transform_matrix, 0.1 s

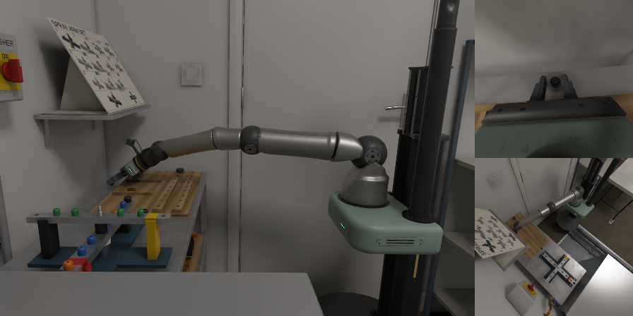R 944 -169 23, 85 0 -53, 0 -100 0, 29. Base. Camera 478 1070 403, -1 -97 -23, -100 1 1
matrix: 0.530 -0.001 0.848 0.944 0.002 -1.000 -0.002 -0.169 0.848 0.002 -0.530 0.023; gripper: 0.029
base: 0.000 0.000 0.000

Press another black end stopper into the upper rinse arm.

gripper: 0.000
